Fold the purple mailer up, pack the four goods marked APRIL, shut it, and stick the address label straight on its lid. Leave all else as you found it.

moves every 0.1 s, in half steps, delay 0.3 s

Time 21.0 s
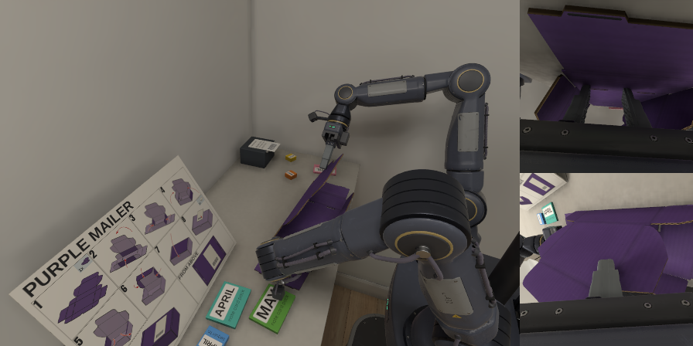C533 R547623436467577445536564567000e637558447 L527656388538562568413500549042e548562317

R496572503515500510500
R496550503510502507500
R496528504504502504500
R494518508 L500518500
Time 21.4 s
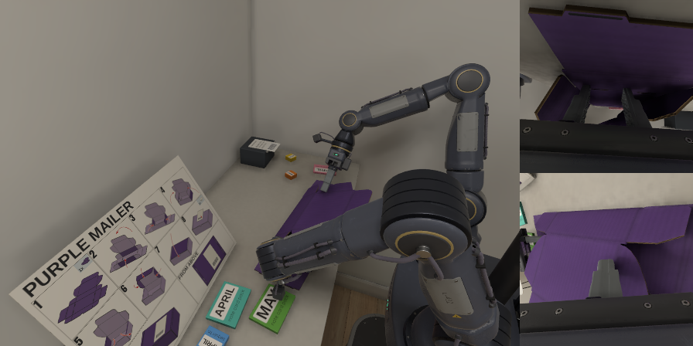C533 R549644436462581455532557575000e638559447 L528656388538562568413500549042e548562317

R490494515496500494500
R483468525492500489500
R475446541487500487500
R468436560480500486500
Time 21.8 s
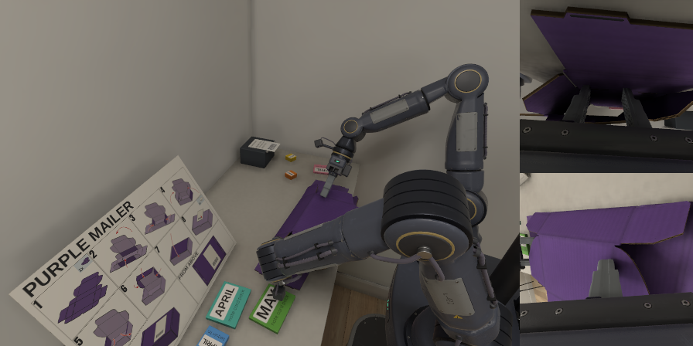C533 R549646436461580455531557576000e637559448 L528656388538562568413500549042e548562317

R460446570479500489500
R452462572479500496500
R442484574489500504500
R440502570499500506500
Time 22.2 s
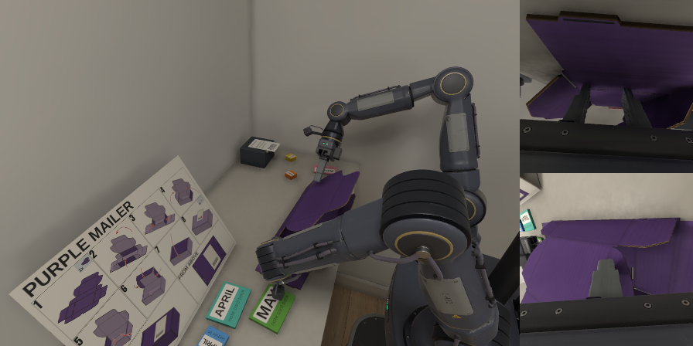C533 R543636445468578445537563568000e632562452 L527656388538562568413500549042e548562317

R451514558503500508500
R469522545505502507500
R499520538511502505500
R523518539514502503500
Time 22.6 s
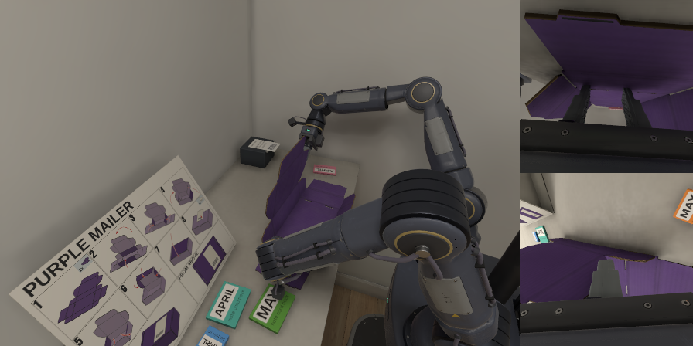C533 R531634461467573441535568565000e619571461 L527656388538562568413500549042e548562317

R533514532513500502500
R530510524511500501500
R519506512
R505500503503500499500
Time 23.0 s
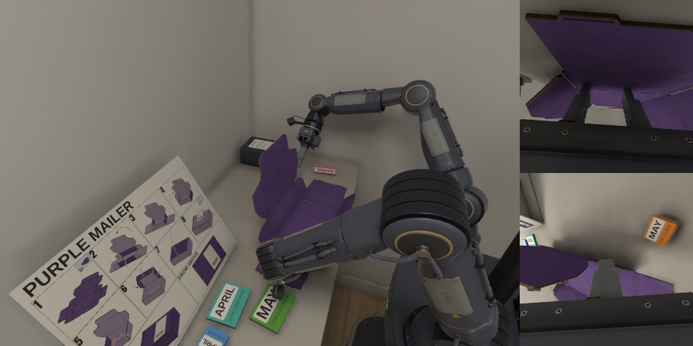C533 R532639470464577447534564569000e618574463 L527656388538562568413500549042e548562317

R501498498
hold
R499502497
R492520494
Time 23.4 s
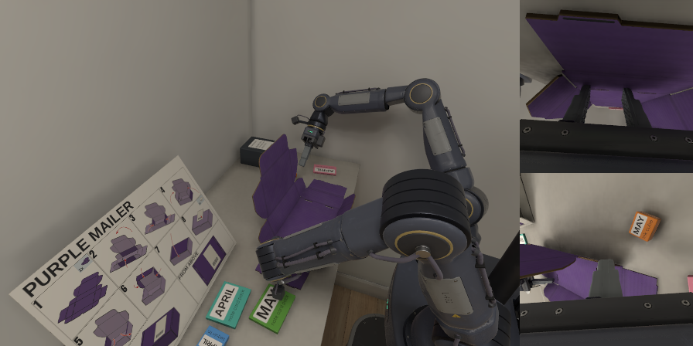C533 R535640472464579450534561572000e620573463 L527656388538562568413500549042e548562317

R484540487500498500500
R480548481500496500500
R480548477
R485540472
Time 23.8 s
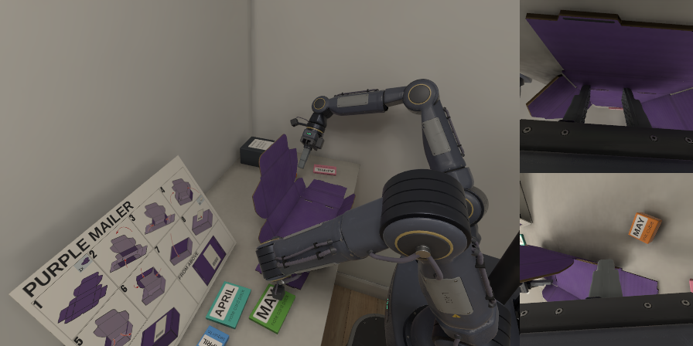C533 R534643471465579450534561572000e620573463 L527656388538562568413500549042e548562317

R491530469502500501500
R511506474506500505500
R531484478512500508500
R540470478515502510500
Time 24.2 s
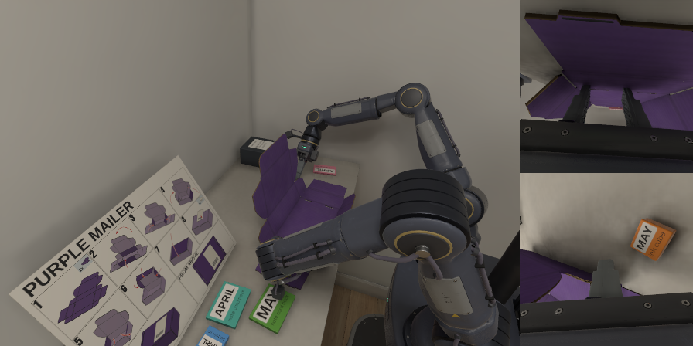C533 R530653466466579449532561572000e615576465 L527656388538562568413500549042e548562317

R539470472519502512500
R531472464522502513500
R523476455525504513500
R510480449526506511500
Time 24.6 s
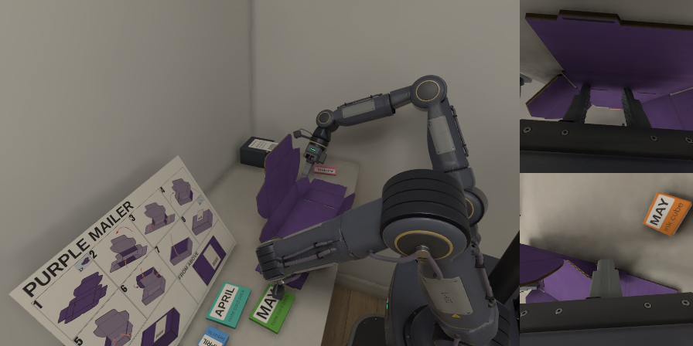C533 R536650461460581457529556578000e623570461 L527656388538562568413500549042e548562317

R498486445529506510500
R487496451529508508500
R477502453529510508500
R464510460524510505500
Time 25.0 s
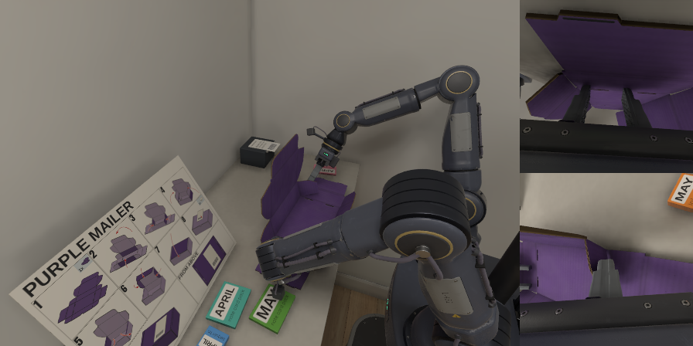C533 R539645452451583474528543586000e634560450 L527656388538562568413500549042e548562317

R456516467520508505500
R459518479512504504500
R471516492
R485510499502500501500
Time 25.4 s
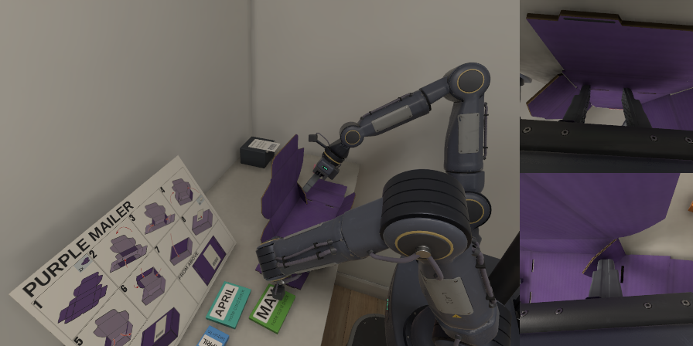C533 R533647442446584495532526591000e633557442 L527656388538562568413500549042e548562317

R496504500
hold
hold
hold
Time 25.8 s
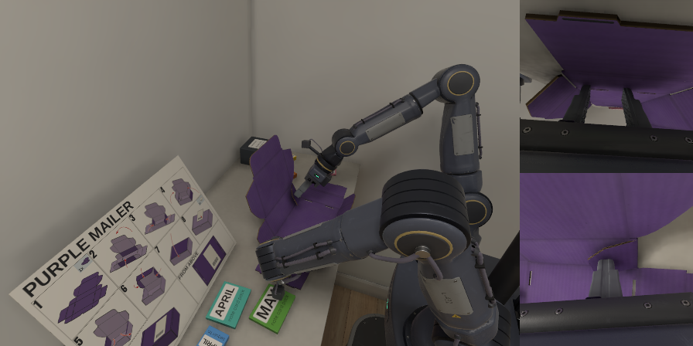C533 R528649441445583499532523592000e625557440 L527656388538562568413500549042e548562317

R504498500498500499500
R519488503496498498500
R538480510492498498500
R546480523486496497500
R545484536479492494500
R535490542475490492500
